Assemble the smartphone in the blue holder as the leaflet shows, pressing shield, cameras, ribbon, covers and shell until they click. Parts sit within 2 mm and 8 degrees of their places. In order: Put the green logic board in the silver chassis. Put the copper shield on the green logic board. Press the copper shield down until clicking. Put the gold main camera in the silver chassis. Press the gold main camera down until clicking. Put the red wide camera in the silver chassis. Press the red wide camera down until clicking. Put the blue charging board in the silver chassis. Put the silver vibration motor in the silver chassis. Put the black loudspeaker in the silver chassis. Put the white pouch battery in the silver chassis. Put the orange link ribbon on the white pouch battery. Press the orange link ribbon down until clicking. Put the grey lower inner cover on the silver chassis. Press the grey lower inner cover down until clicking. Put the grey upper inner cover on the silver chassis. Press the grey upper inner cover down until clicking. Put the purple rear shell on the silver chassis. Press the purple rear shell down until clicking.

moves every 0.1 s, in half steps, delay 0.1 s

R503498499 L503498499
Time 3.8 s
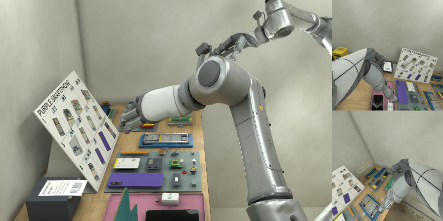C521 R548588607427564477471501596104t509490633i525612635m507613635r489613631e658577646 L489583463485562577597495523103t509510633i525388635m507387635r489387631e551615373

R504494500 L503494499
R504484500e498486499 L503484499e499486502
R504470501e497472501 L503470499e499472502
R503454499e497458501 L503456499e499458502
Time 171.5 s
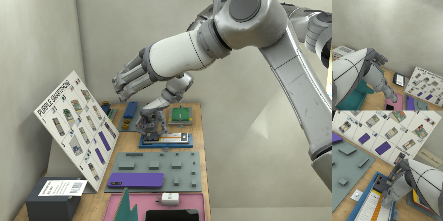C521 R481655590496599488400497505026t515521622i517580624m507547572r489545564e558543628 L491552432467562571589495546103t509510633i525388635m507387635r489387631e573583360

hold
hold
R503500499500498500500
R503502499
R501502498498498499500
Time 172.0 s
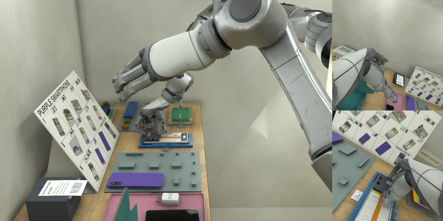C521 R481655589496599488400497505026t515521622i517580624m507547572r489545564e558543628 L491552432467562571589495546103t509510633i525388635m507387635r489387631e573583360

R503502499
R503502499
hold
hold
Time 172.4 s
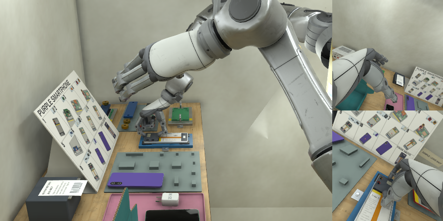C521 R481656589497599487400497504026t515521622i517580624m507547572r489545564e557543628 L491552432467562571589495546103t509510633i525388635m507387635r489387631e573583360

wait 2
Rt500501500i500499500m500500503r500499503
Rt500497501i500503501m500500506r500499506
Rt499496501i499504501m500500507r500499506
Rt499496501m500500505r500499505
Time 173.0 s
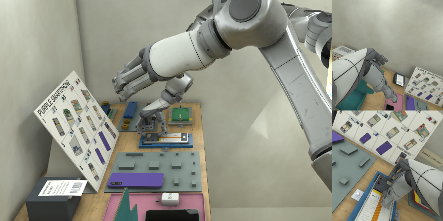C521 R481656589497599487400497504028t515520623i517581624m507547577r489544568e557543628 L491552432467562571589495546103t509510633i525388635m507387635r489387631e573583360

Ri500502500
R502496501r500500501
R502494501
R515486499503500497500
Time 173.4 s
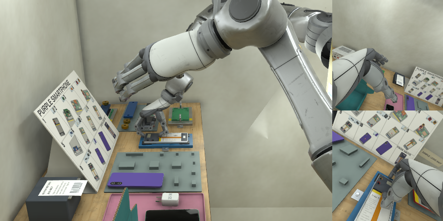C521 R481655589497599487400497504032t514517623i516584624m507547580r489543572e557543628 L491552432467562571589495546103t509510633i525388635m507387635r489387631e573583360

R540472496508500490500
R549470495509500486500t500498502i500503503e508464496
R540480496509500486500e505478498
R525492496509500488500t500498502e498490495
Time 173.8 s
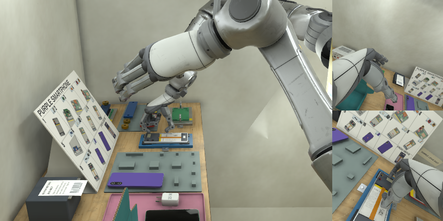C521 R489651589504600493400505504035t514516625i516587627m507547580r489544571e560537628 L491552432467562571589495546103t509510633i525388635m507387635r489387631e573583360

Rt500499502i500500501
hold
hold
R504498500
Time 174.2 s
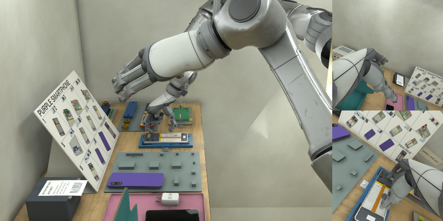C521 R490651589507600495400508504036t513515627i516587628m507547580r489544571e560536628 L491552432467562571589495546103t509510633i525388635m507387635r489387631e573583360

hold
hold
hold
R503508499498500499500
R503518499
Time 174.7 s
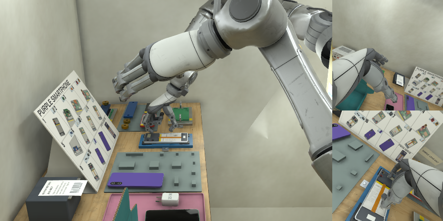C521 R490650589507600495400508504036t513515627i516587628m507547580r489544571e560536628 L491552432467562571589495546103t509510633i525388635m507387635r489387631e573583360

R502522501
R502520501
R502518501
R506522500500500500500
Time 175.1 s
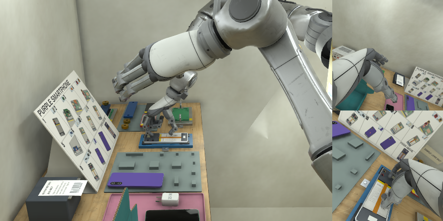C521 R490654589507600494400508504036t513515627i516586627m507547580r489544571e559539628 L491552432467562571589495546103t509510633i525388635m507387635r489387631e573583360

R506530500i500502502
R506534500i500503502
R508532501i500504503
Ri500506505
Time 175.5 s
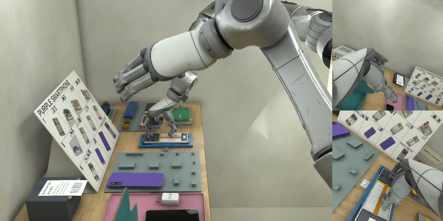C521 R489655589504600493400505505034t513515627i516584625m507547580r489544571e558541628 L492552431467562571589495546103t509510633i525388635m507387635r489387631e573583360

Ri500507505
Ri500508506
R513528500i500510506
R513518500i500511506
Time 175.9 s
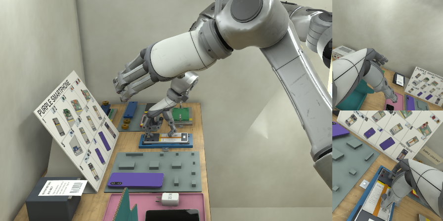C521 R489655589503600493400504505034t513515627i516582625m507547580r489544571e559541628 L491552431467562571589495546103t509510633i525388635m507387635r489387631e572583360

R511508500i500512506
R509500499i500512504
R506494500i500512503
R504488500i500511501e502494501
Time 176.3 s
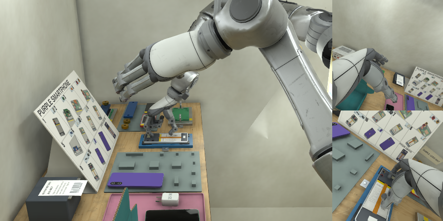C521 R490653589506600494400506505037t513515627i517589631m507547580r489544571e559539628 L491552432467562571589495546103t509510633i525388635m507387635r489387631e572583360

R504484500e505498504
R506482500i500497498e507496505
R504484500i500493498
R503490499i500493498
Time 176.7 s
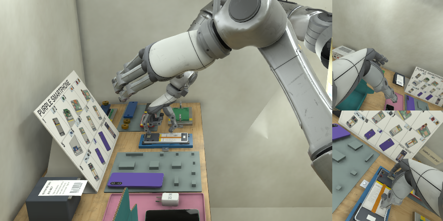C521 R490651589507600494400507504039t513515627i517593630m507547580r489544571e561539630 L491552432467562571589495546103t509510633i525388635m507387635r489387631e573583360

R503496499
Ri500498499
hold
hold
R503510499502500501500
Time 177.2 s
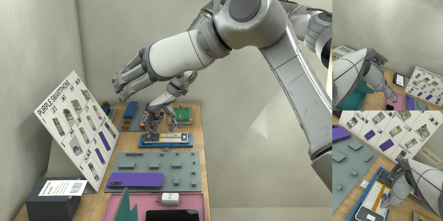C521 R490650589507600494400508504036t513515627i517587628m507547580r489544571e562538630 L491552432467562571589495546103t509510633i525388635m507387635r489387631e573583360

R503520497
R503522499502498501500
R504520501
R504516501502500501500
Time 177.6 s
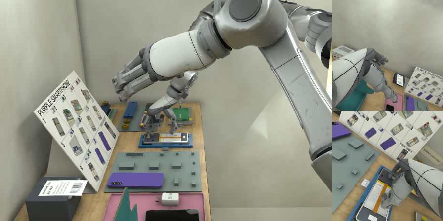C521 R490653589507600495400507504036t513515627i517587628m507547580r489544571e560540629 L491552432467562571589495546103t509510633i525388635m507387635r489387631e573583360

R504518500
R504524500
R506530500
R508536501i500503503
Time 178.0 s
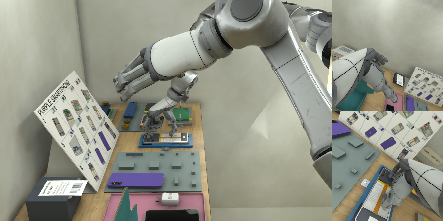C521 R490655588505600495400505504035t513515627i516585625m507547580r489544571e560542629 L492552431467562571589495546103t509510633i525388635m507387635r489387631e573583360

R508540501
Ri500505505
R512538502i500507506
Ri500508506
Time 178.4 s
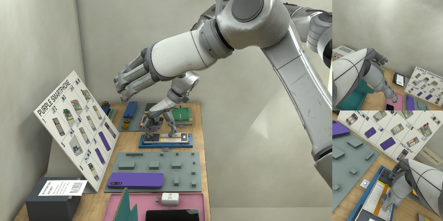C521 R489655588503600495400503504035t513514626i516583624m507547580r489544571e559544630 L492552431467562571589495546103t509510633i525388635m507387635r489387631e572583360

Ri500509507
R513536500i500510507
R513524500t500502500i500511507
R515510501t500501500i501512506
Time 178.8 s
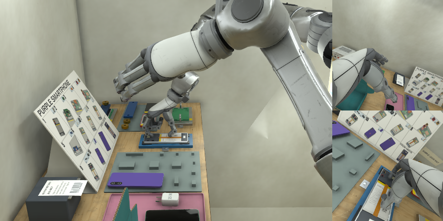C521 R489655588502600495400502504034t513514627i516582626m507547580r489544571e560544630 L492552431467562571589495546103t509510633i525388635m507387635r489387631e572583360

R512500502i501512504
R508492501i501512503
R504484500t500499500i500510501
R504480500t500499500
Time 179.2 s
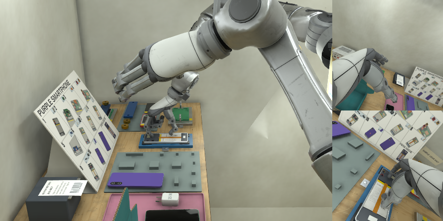C521 R490653589505600495400505504037t513515627i517590631m507547580r489544571e561541630 L491552432467562571589495546103t509510633i525388635m507387635r489387631e572583360

R504480500i499495498e496482492
R504484500i499493497
R504492500i499493498
Ri500497499
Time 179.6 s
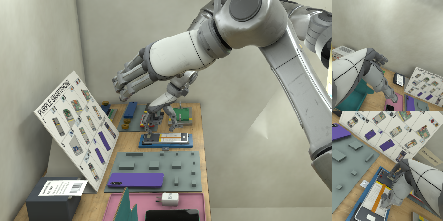C521 R490650589507600496400507504038t513514627i516590629m507547580r489544571e561538629 L491552432467562571589495546103t509510633i525388635m507387635r489387631e573583360

hold
hold
R503498499
hold
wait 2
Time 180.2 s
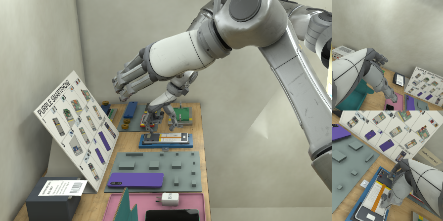C521 R491650589507600496400507504037t513514627i516587628m507547580r489544571e561537629 L491552432467562571589495546103t509510633i525388635m507387635r489387631e573583360

R501492496499506502500t499496504i500504504
R502484490500512504500t498493507i500507507
R498480471502522507500t498491506i500509506
R495478456504532508500t498492503i500509503
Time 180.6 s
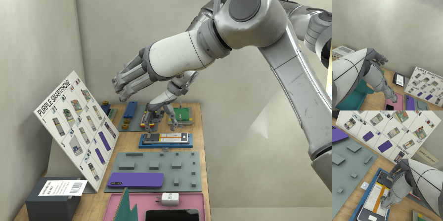C521 R490647586504600495401505513048t511507633i516595635m507547580r489544571e561537629 L491552432467562571589495546103t509510633i525388635m507387635r489387631e573583360

R489480443503538510500t499494500i500507500
R488482436500538511500t499495500
R489488432498538512500
R490492434498538512500t500499500
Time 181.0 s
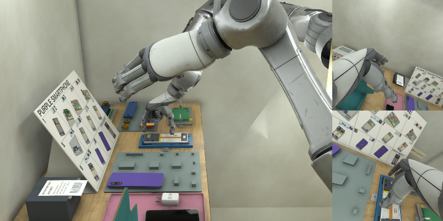C521 R487644575497600495407499536058t510500634i516602635m507547580r489544571e555539624 L491552432467562571589495546103t509510633i525388635m507387635r489387631e573583360

R490494434498540510500
R488494434497540509500e441516429
R487496431497538509500
R487498431495538507500
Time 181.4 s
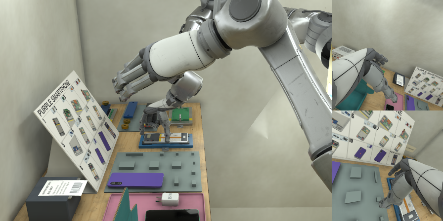C521 R484643562488599495421494561059t510500634i516602635m507547580r489544571e544543613 L491552432467562571589495546103t509510633i525388635m507387635r489387631e573583360

R488500434494538504500
R488500436495538502500
R488500436494538498500
R486502435494538493500
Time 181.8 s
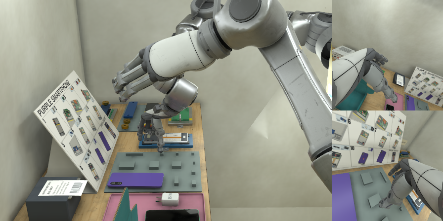C521 R481643547484599495441494581059t510500634i516602635m507547580r489544571e534548597 L491552431467562571589495546103t509510633i525388635m507387635r489387631e572583360

R486504435495538492500
R485504437496538492500
R485506437499538491500
R485510437499538491500
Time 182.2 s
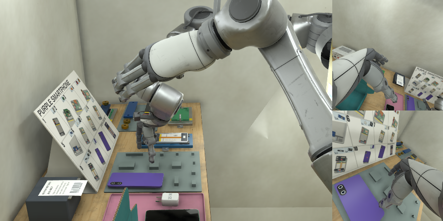C521 R477644533489599496466500594059t510500634i516602635m507547580r489544571e527554581 L491552431467562571589495546103t509510633i525388635m507387635r489387631e573583360

R487514438499538491500
R487516444499538491500
R491518456501536492500
R494520470501532492500
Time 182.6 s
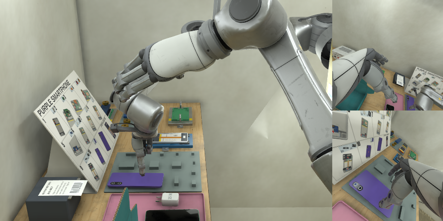C521 R474647521496600498494501600059t510500634i516602635m507547580r489544571e524562562 L491552431467562571589495546103t509510633i525388635m507387635r489387631e572583360

R497516484502522494500
R500510496501512496500
R501504503501504498500
hold
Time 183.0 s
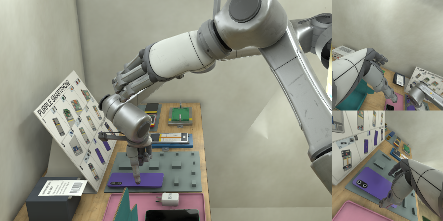C521 R473650517500600500509500600059t510500634i516602635m507547580r489544571e525569551 L491552431467562571589495546103t509510633i525388635m507387635r489387631e572583360

hold
hold
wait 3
R502498505
hold
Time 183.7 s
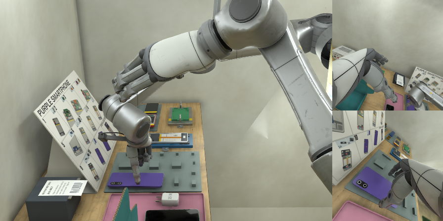C521 R473651518500600500508500600059t510500634i516602635m507547580r489544571e525569551 L491552431467562571589495546103t509510633i525388635m507387635r489387631e572583360

hold
hold
R495506502
R490514505
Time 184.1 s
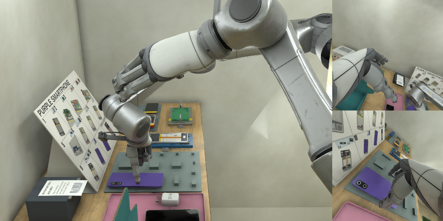C521 R473651518500600500508500600059t510500634i516602635m507547580r489544571e525569552 L491552431467562571589495546103t509510633i525388635m507387635r489387631e572583360

R488524504
R492526504
R497522503
R501512503
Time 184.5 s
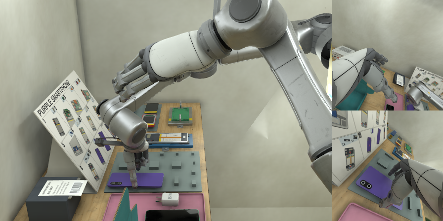C521 R471655518500600500508500600059t510500634i516602635m507547580r489544571e525573548 L491552431467562571589495546103t509510633i525388635m507387635r489387631e572583360

R503504503
hold
hold
Rt500502500i500497500
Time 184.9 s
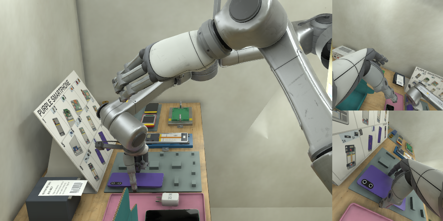C521 R471657518500600500508500600058t510500634i516602635m507547580r489544571e525574548 L491552431467562571589495546103t509510633i525388635m507387635r489387631e572583360

Rt501505500i500493500
Rt501505500
Rt501505500i500493498
Rt501505498i500493495
Rt500504500i500496501
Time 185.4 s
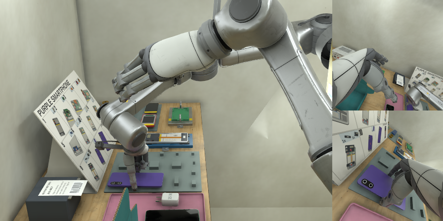C521 R471657518500600500508500600050t511505634i516595634m507547580r489544571e525574548 L491552431467562571589495546103t509510633i525388635m507387635r489387631e572583360

Rt500509501i500493503m500500498r500500498
Rt500512501i501488503m500500496r500500497
Rt500512500i501487500r500500497
R502494501t500514500i501486498m500500497r500500497
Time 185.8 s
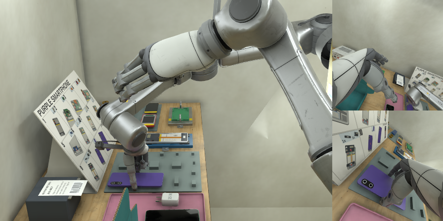C521 R471657518500600500508500600049t511506634i516594635m507547578r489544570e525574548 L491552431467562571589495546103t509510633i525388635m507387635r489387631e572583360

R502490501t500513500m500500497r500500497
R504484501t500513500i501488498m500500497r500500497
R503480503t500514500i501488499m500500497r500501497
R503476503t500514500m500500497r500501497
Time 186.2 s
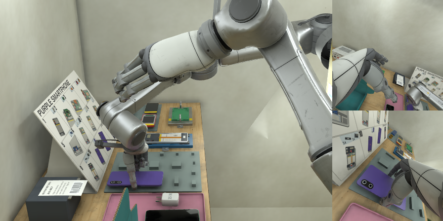C521 R471656518500600500508500600049t511505634i516593634m507547574r489544566e525573548 L491552431467562571589495546103t509510633i525388635m507387635r489387631e572583360

R503478503t500514500m500500497r500501497
R501484503t500514500m500500497r500501497
Rt500514500m500501497
Rt500514500r500501498
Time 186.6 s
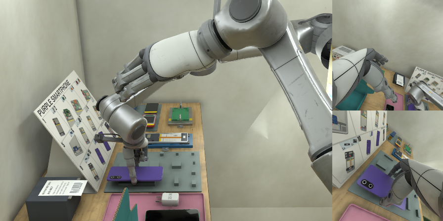C521 R471652518500600500508500600049t511505634i516593634m507547570r489545562e525570549 L491552431467562571589495546103t509510633i525388635m507387635r489387631e572583360

R504498501t500513500r500501499
R505496504t500513500m500501499
R507488511t500514500
R509478522t500514500
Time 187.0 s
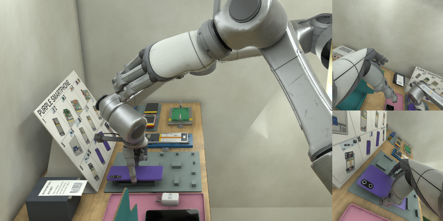C521 R471651519500600500508500600050t511505634i516593634m507549568r489546560e525570550 L491552431467562571589495546103t509510633i525388635m507387635r489387631e572583360

R516470549t500513500
R526470574498500499500t500513500
R533476595t500513500
R536484605t500513500
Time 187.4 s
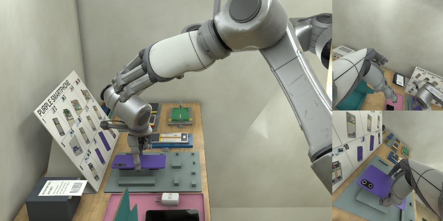C521 R474646530499600500508500600050t511505634i516593634m507549568r489546560e524565562 L491552431467562571589495546103t509510633i525388635m507387635r489387631e572583360

R536490609499498497500t500513500
R538494610t500513500
R538498610t501513500
R537502608498500499500t501513500
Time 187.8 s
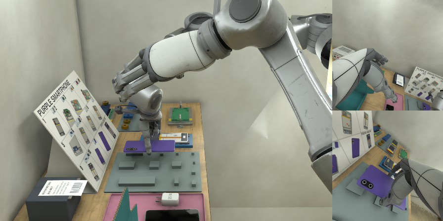C521 R482644552500600499507501600050t511505634i516593634m507549568r489546560e528559585 L491552431467562571589495546103t509510633i525388635m507387635r489387631e573583360

R537506608t501513500
R537510608t501513500
R534516604501498498500t501513500
R532522597t501513500
